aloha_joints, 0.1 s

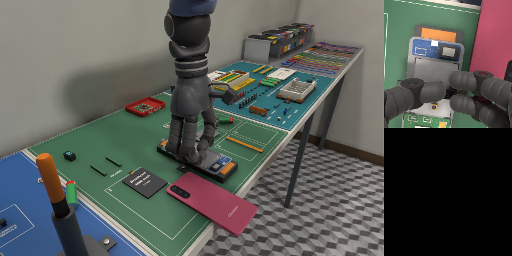R joints 130 13 -118 111 -63 34 63, 637 27 36, -8 -6 -100, -53 85 -1, 3, tips 0 -14 158, 15 10 159, -15 13 161. Torso joints 461. Base. Camera 246 230 349, 79 -38 -49, -43 -90 1
[2.262, 0.235, -2.066, 1.944, -1.097, 0.595, 1.093, 0.02, 0.000, -0.014, 0.158, 0.015, 0.010, 0.159, -0.015, 0.013, 0.161, 0.461, 0.000, 0.000, 0.000]

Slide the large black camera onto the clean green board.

[2.255, 0.188, -2.095, 1.855, -1.089, 0.621, 1.031, 0.00, 0.000, -0.012, 0.157, 0.015, 0.010, 0.159, -0.015, 0.010, 0.159, 0.461, 0.000, 0.000, 0.000]
